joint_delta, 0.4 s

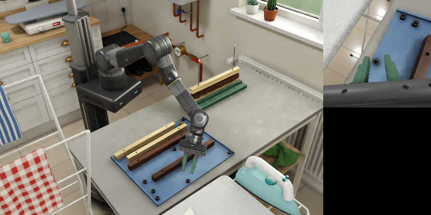R joints 11 71 57 -55 48 -77, 751 -311 67, 14 -64 -75, -97 -22 1, 27. Torso joints 509. Base. Camera 1261 -1156 1146, -48 64 -60, 82 57 -4

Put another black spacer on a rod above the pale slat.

R511523480485486500500 B500500500
